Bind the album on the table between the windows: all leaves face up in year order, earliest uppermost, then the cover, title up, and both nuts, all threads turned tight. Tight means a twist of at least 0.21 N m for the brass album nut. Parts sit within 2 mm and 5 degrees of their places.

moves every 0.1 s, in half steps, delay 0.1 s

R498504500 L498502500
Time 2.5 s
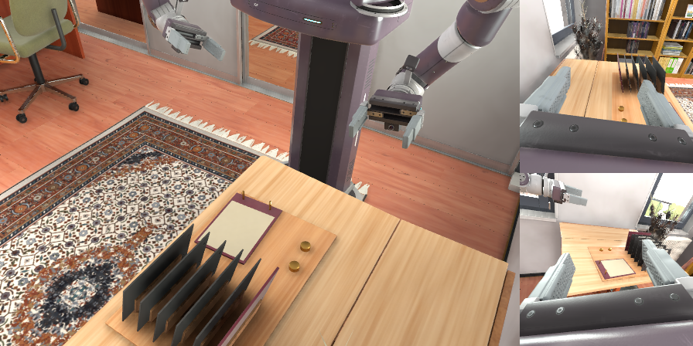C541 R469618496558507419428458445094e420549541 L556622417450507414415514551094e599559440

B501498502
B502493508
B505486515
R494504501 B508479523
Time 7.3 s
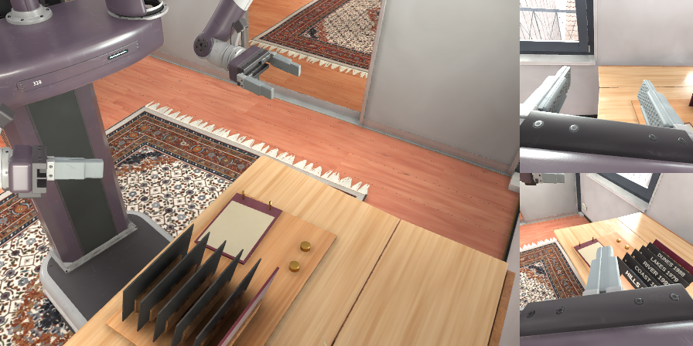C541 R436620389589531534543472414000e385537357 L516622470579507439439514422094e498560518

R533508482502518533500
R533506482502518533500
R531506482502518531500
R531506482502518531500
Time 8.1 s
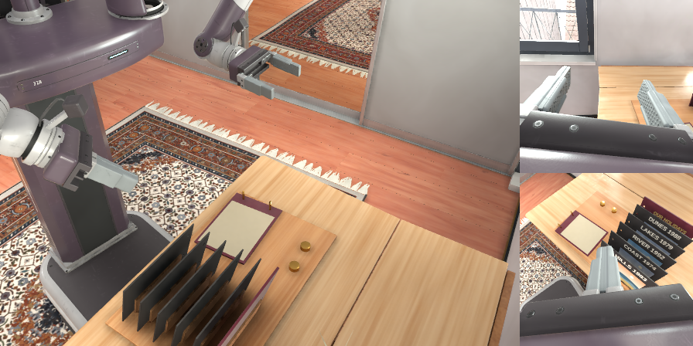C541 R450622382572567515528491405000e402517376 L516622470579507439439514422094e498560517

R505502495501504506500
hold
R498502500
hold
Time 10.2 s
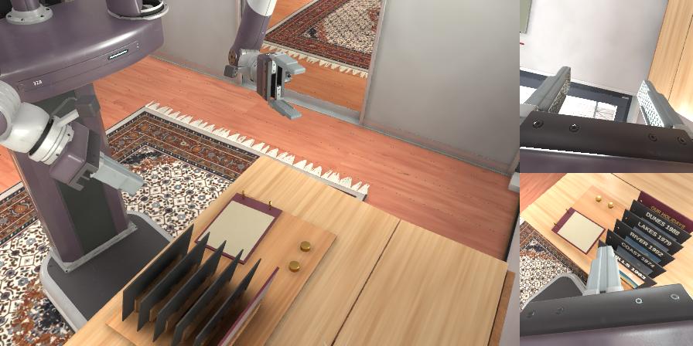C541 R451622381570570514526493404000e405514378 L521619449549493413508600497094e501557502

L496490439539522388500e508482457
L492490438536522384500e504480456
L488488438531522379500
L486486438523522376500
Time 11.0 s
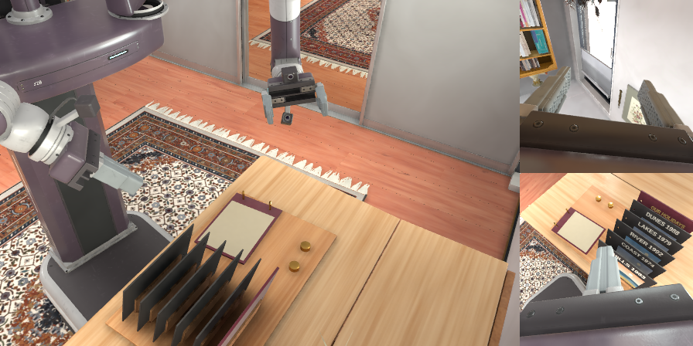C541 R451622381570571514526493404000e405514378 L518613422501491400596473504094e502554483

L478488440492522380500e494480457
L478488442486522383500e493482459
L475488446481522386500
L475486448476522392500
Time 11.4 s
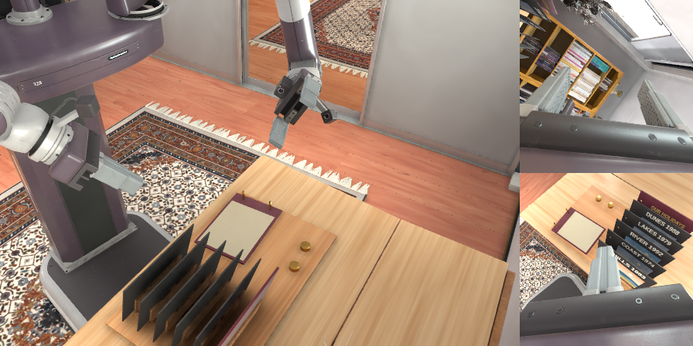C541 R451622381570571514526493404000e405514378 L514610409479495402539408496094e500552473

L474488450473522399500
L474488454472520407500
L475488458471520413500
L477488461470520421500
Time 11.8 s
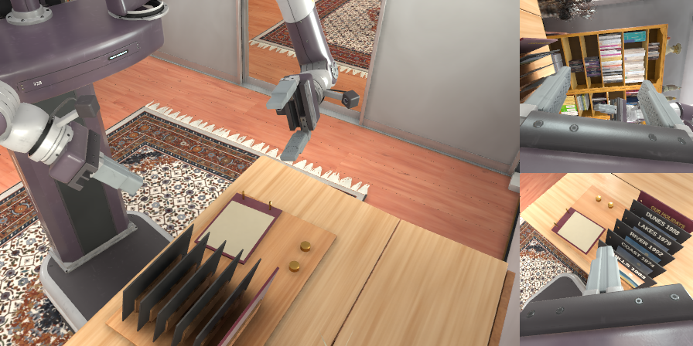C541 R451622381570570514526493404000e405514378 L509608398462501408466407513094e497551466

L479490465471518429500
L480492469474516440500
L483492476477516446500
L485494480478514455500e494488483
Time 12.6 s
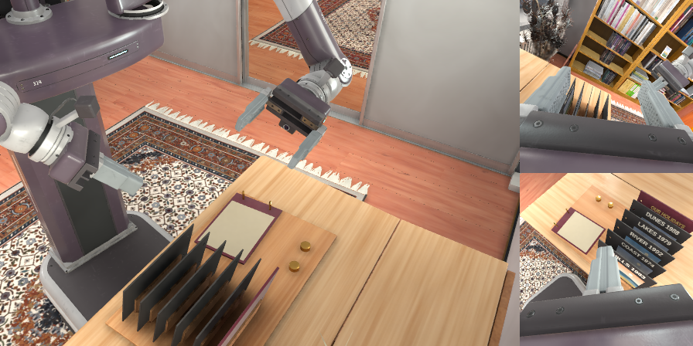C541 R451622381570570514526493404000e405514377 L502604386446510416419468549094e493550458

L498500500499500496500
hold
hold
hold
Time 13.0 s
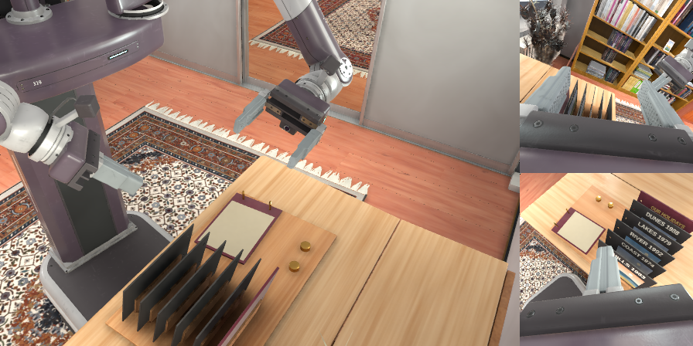C541 R451622381570570514526493404000e405514377 L502603385446511417418473550094e493549457

hold
L498502502
L497502504
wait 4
R499504496496500501500
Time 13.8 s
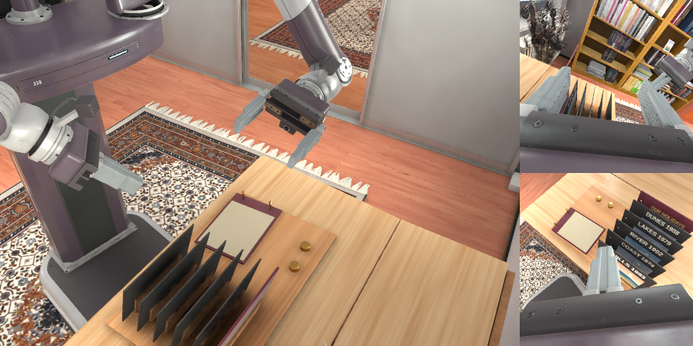C541 R451622381570570514526493404000e405514377 L502604386446510417418472550094e493549457

R500506488489502505500
R501508480483502508500
R498508471476502511500
R495508465472504516500
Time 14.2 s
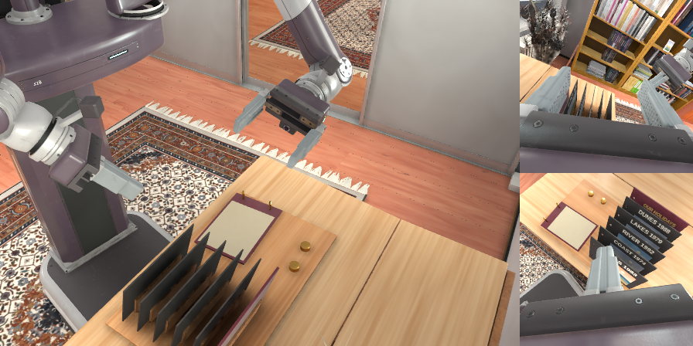C541 R452623378567574507526485404000e406513379 L502604386446510417418472550094e493549457

R491508460467504522500
R487508462466502526500
R482504469470502530500
R476500483475502535500
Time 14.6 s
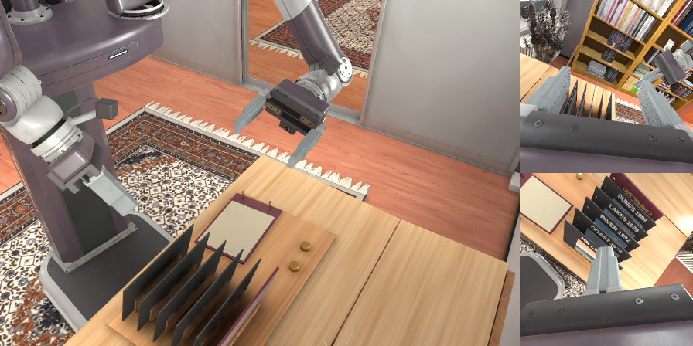C541 R450625369555583488528468409000e407511384 L502604386446510417418472550094e493549457

R474498500481500538500
R472496525491496537500
R477494549503492535500
R486490575514490530500
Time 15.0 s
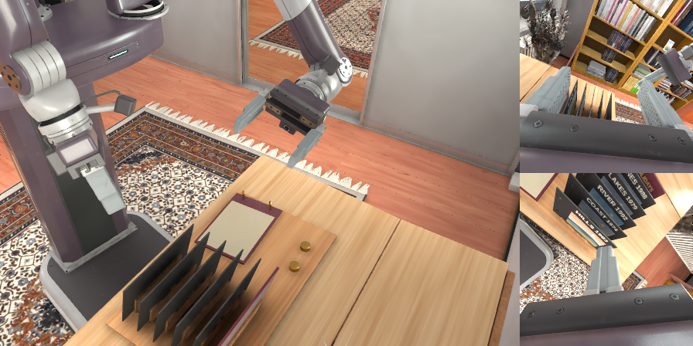C541 R445624371532592479538467414000e408506394 L502604386446510417418472550094e493549457

R499484599523486521500 L498502500
R512480619533480512500e488472547
R525472631538478501500e482476542
R542460639544476490500e483476538
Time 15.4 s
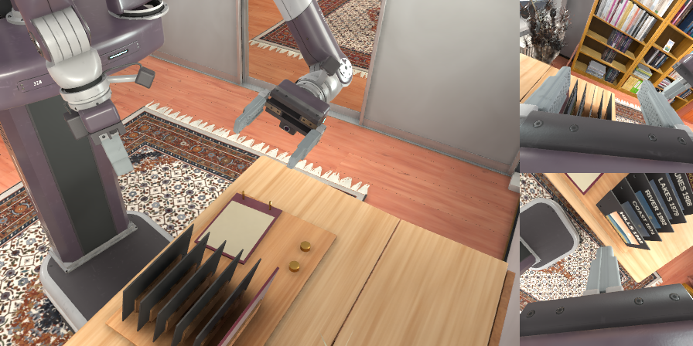C541 R445620392520598498551488415000e408501403 L502604386446510417418472550094e493549457

R550450638545474482500e481478534
R557440633542474473500e480480532
R558436621539476469500e478482527
R554432606535480466500e479484521
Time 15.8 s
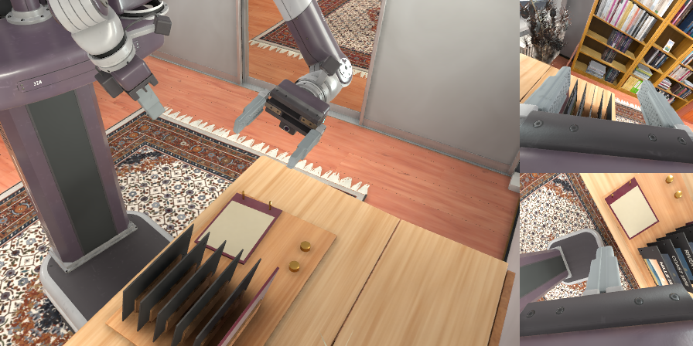C541 R456608420530591529565503424000e405497411 L502604386446510417418472550094e493549457

R547434587529484468500e481486518
R539442568522488469500
R529454550518490474500
R520468533512494484500
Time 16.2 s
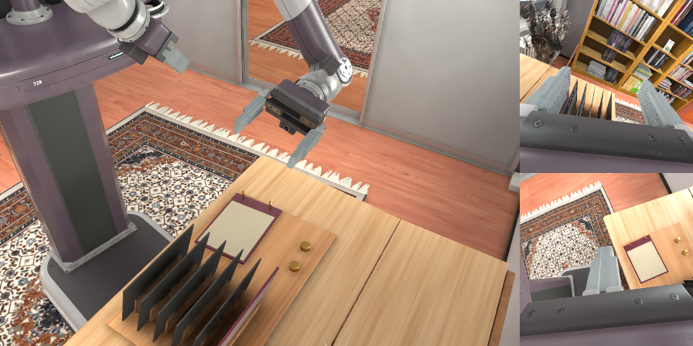C541 R465595437544576549573501432000e402495415 L502604386446510417418472550094e493549457

R510484517507496491500
R501496506
hold
hold
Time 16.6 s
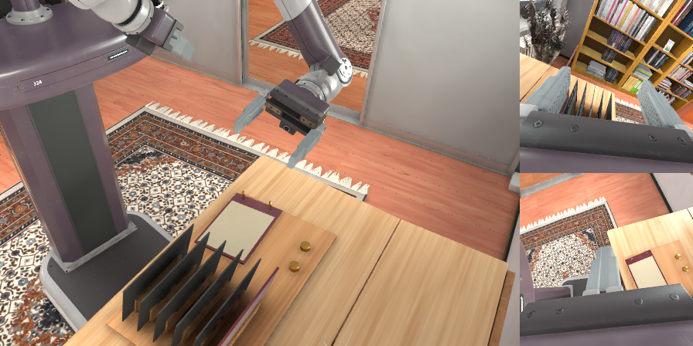C541 R467592440547571553575500434000e401495416 L502604386446510417418472550094e493549457

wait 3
R494504501
hold
R496504501
hold
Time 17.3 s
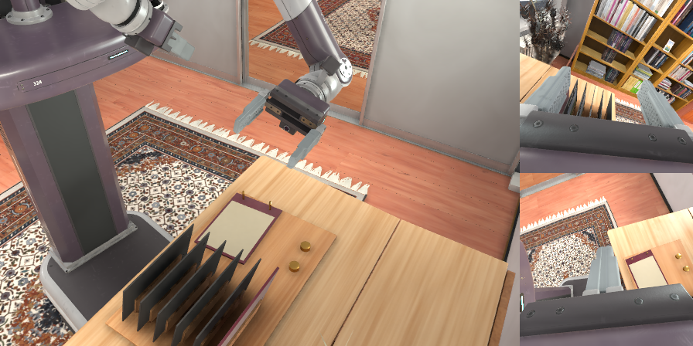C541 R467592440547571553575500434000e401495416 L502604386446510417418472550094e493549457

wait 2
R498506502 L498506500
R496516501e494508501 L498514500e500506500
R496528499e492520501 L498524500e500518500
R498536500e492530501 L498536502e498528500
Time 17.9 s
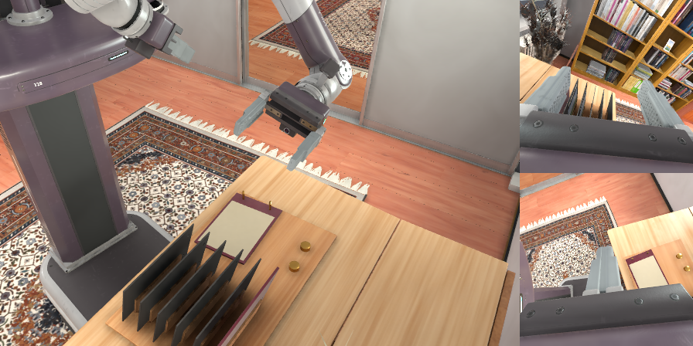C541 R467594440547571553575500434000e402496416 L502606386446510417418472550094e493550457

R498544500e496534501 L498544500e500534500
R498552502e502540500 L498552500e502542498
R498550502e498538500 L498548500e500540500
R498544502e494536501 L498542502e498534502
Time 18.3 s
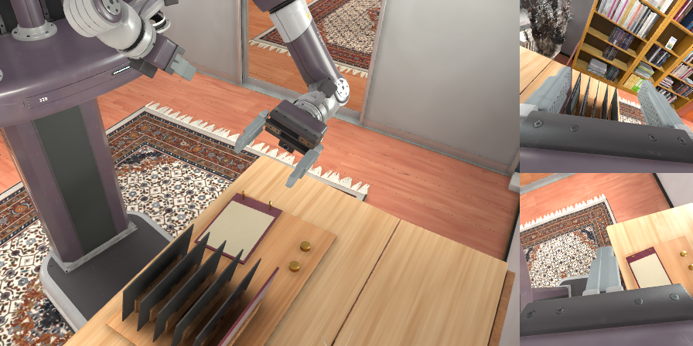C541 R467604440547571553575500434000e402504415 L502615386446510417418472550094e494559457

R496540501e492534501 L496538501e498532500
R496540499e492534501 L496538499e500530500
R498542500e494534501 L498540500e500534500
R498542500e494534501 L500542500e500534500
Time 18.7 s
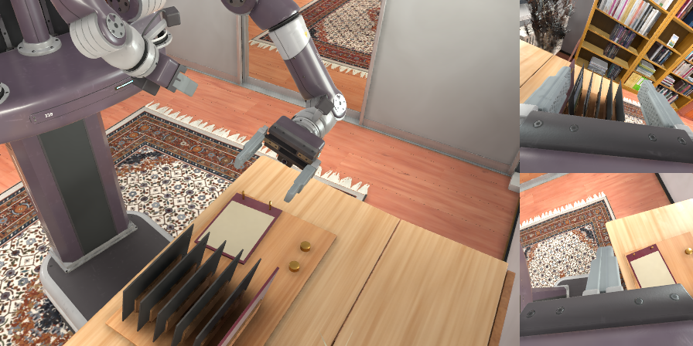C541 R467612440547571553575500434000e403513415 L502623386446510417418472550094e493568457

R498540502e492534503 L498540500e500532500
R498542502e492536501 L498540500e500534500
R498544502e492536501 L498540500e500534500
R498544500e494536501 L498544500e500536500
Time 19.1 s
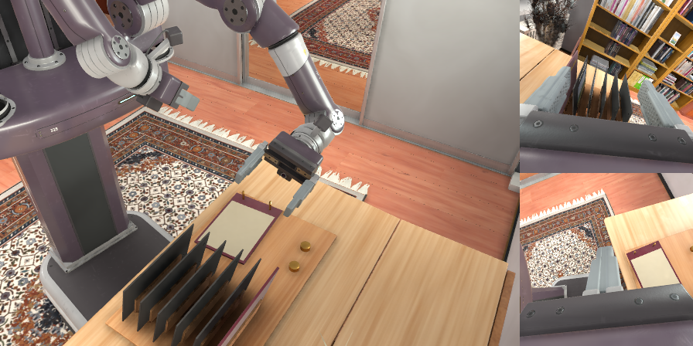C541 R467621440547571553575500434000e403521416 L502632386446510417418472550094e493576457

R498542500e494534501 L498542500e500534500
R496540499e492534501 L498540502e500532500
R496542501e492534501 L498540502e500532500
R498542502e492534503 L498538500e498532500
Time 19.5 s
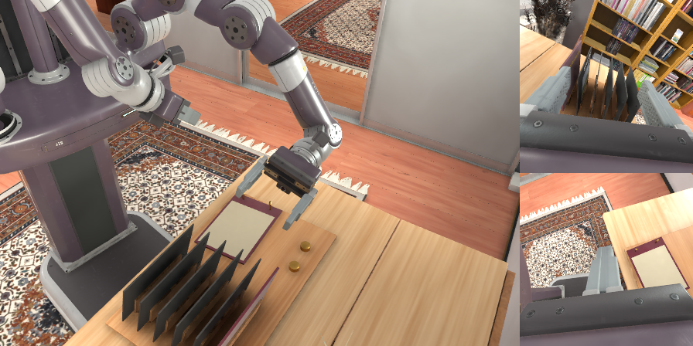C541 R467629440547571553575500434000e403530415 L502641386446510417418472550094e494585457

R498544502e494536501 L498542500e498536500
R498542500e492536501 L498542500e498534500
R498542500e492536501 L498540500e500534500
R498542500e492536501 L498540500e500534500
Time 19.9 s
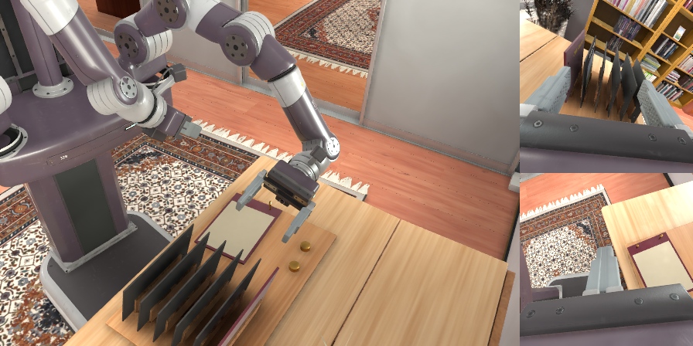C541 R467638440547571553575500434000e403539415 L502649386446510417418472550094e493593457

R498544502e494536501 L498544500e500536500
R498542502e494534501 L498542500e500534500
R498536502e490530503 L498532500e498526502
R496524499e483524504 L498522502e498518502
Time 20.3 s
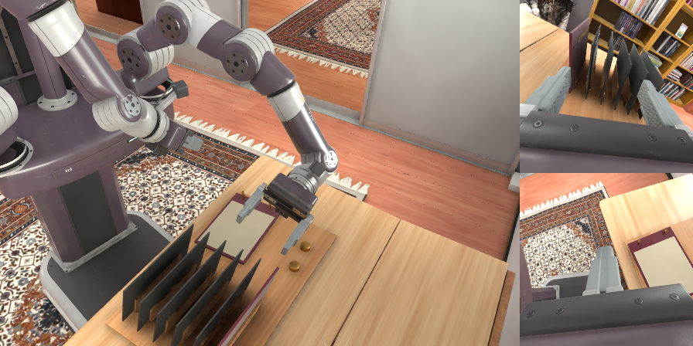C541 R467646440547571553575500434000e403547416 L502658386446510417418472550094e493602457

R496512499 L498512502
hold
hold
hold
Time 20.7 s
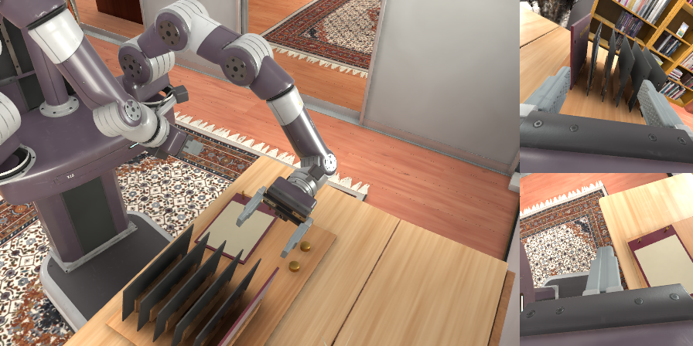C541 R467648440547571553575500434000e401551416 L502659386446510417418472550094e493605457

hold
R498504502 L482508500500500500460
L464514499500500500460
L444520496500500500460
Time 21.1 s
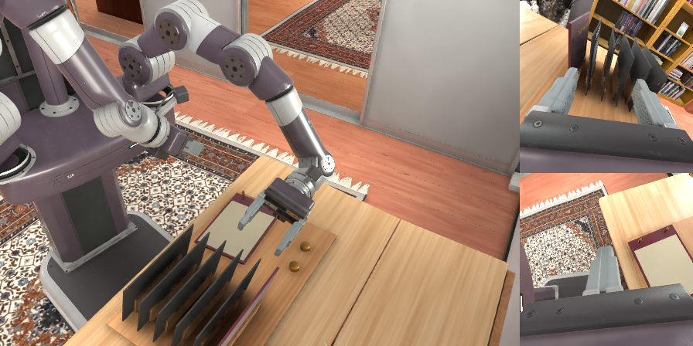C541 R467648440547571553575500434000e401551416 L499660386446510417418472550061e493605457

L432526497500502500471
L440524498
L456518500
L476510501
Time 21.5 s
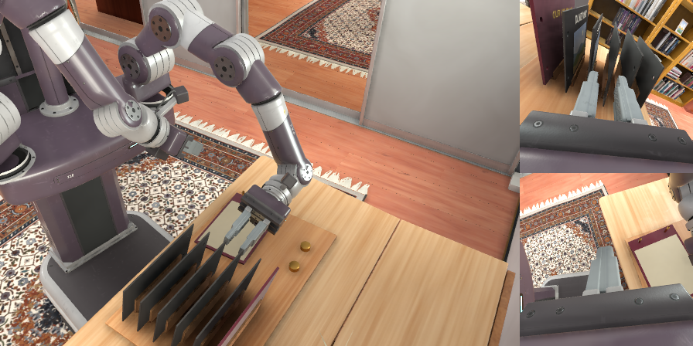C541 R467648440547571553575500434000e401551416 L488665385445510417418472551025e488604455

hold
hold
hold
L490502486
L481502473
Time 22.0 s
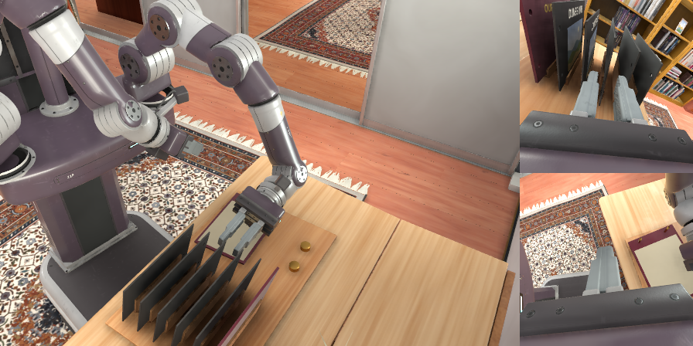C541 R467648440547571553575500434000e401551416 L486665385445510417418472551025e487604454

L478502467498502498500
L480502471
L486502482
hold
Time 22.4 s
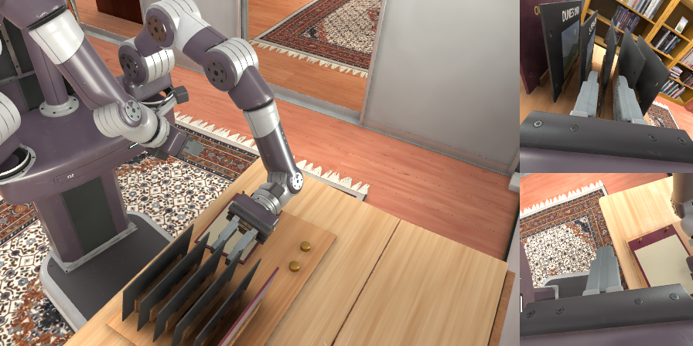C541 R467648440547571553575500434000e401551416 L482665379444510418419473552025e485604450

hold
L500502502500500500475
hold
hold
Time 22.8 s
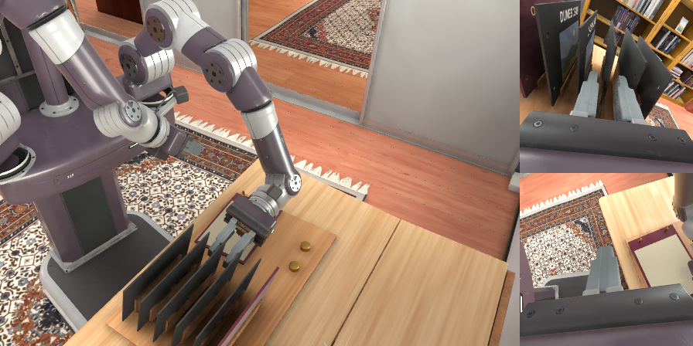C541 R467648440547571553575500434000e401551416 L481665378444510418419473552013e485604450

hold
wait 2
L507488507
L518472517
L532460535
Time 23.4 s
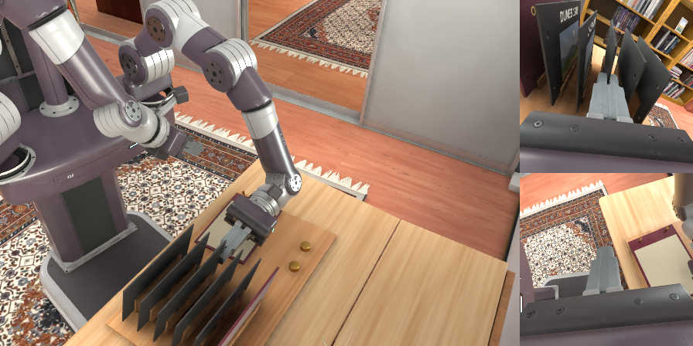C541 R467648440547571553575500434000e401551416 L482665379444510418419473552003e485604450

L543460552
L553470570
L556484580
L555492584
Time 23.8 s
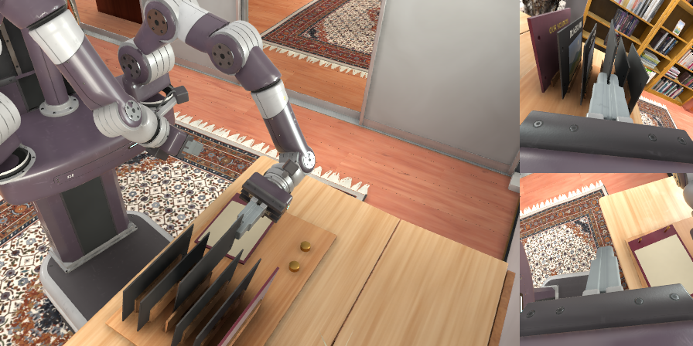C541 R467648440547571553575500434000e401551416 L491657389445510417418473551003e488598458

L555492584
L555492586
L553494584500500502500
L543498572503500508500
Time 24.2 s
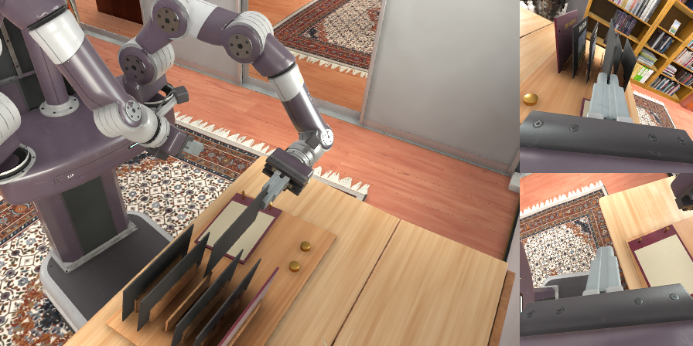C541 R467648440547571553575500434000e401551416 L502655407445510417419473551003e494598470

L528504558510500515500
L511510538515498522500
L497514522518498529500
L490516513520496531500
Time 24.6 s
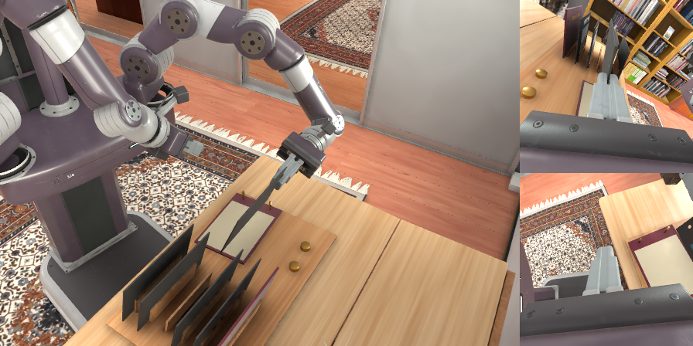C541 R467648440547571553575500434000e401551416 L509655420444510418421462549003e498600477

L490516513520496531500
L490516513520498529500
L488516513520498529500
L490516513520498531500
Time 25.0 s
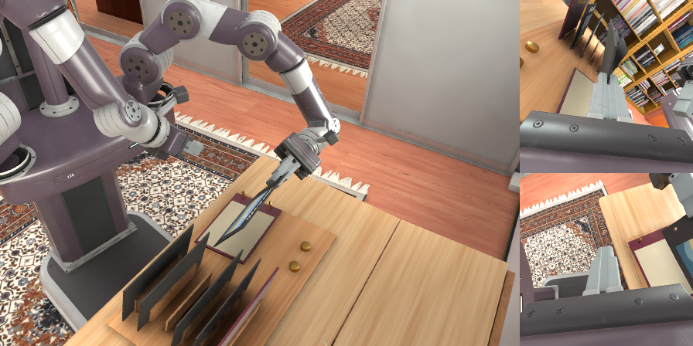C541 R467648440547571553575500434000e401551416 L507658423444509418432438540003e499601479

L490516515520496531500
L490516515520496531500
L488516513520498529500
L490516513520498529500
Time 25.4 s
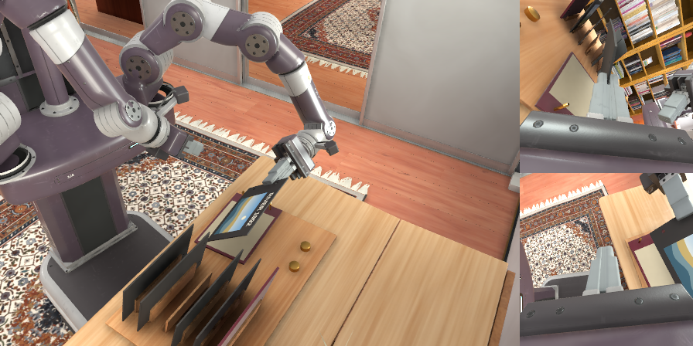C541 R467648440547571553575500434000e401551416 L506662426444508417448419528003e500602480

L490516513520498531500
L490516513520496531500
L490516513520496531500
L490514515520498529500
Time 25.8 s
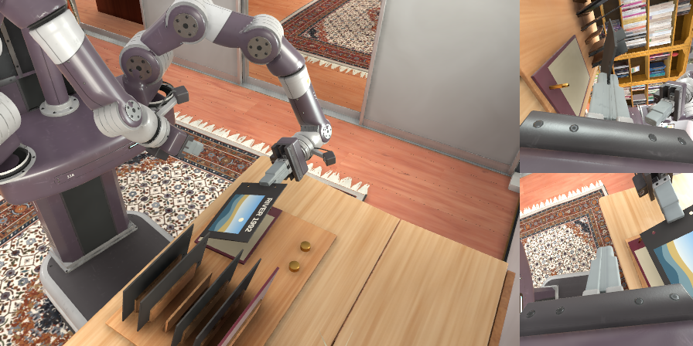C541 R467648440547571553575500434000e401551416 L504665429444507417467407514003e501604482

L490514515520498529500
L490516513520498529500
L490518511519498525500
L493526507516498514500
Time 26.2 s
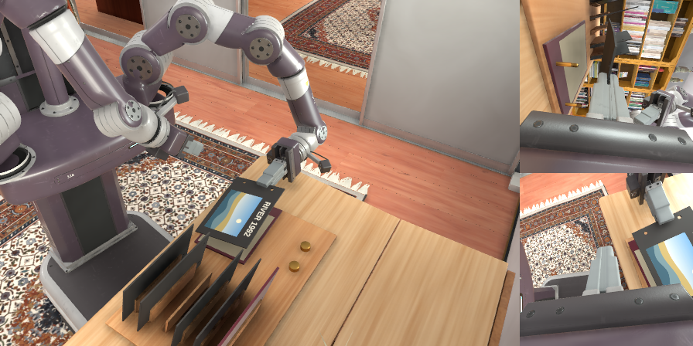C541 R467648440547571553575500434000e401551416 L502668432444507417489401499003e502606484

L496532501514498502500
L498524500508500497500
hold
hold
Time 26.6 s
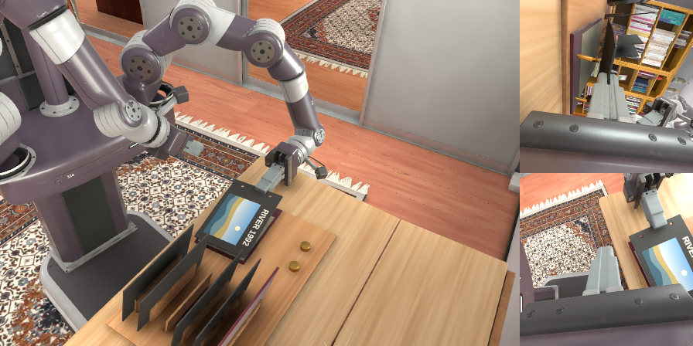C541 R467648440547571553575500434000e401551416 L501673432445512417494401490003e502607484

L498500500500500500500
hold
L500502500
L500508500
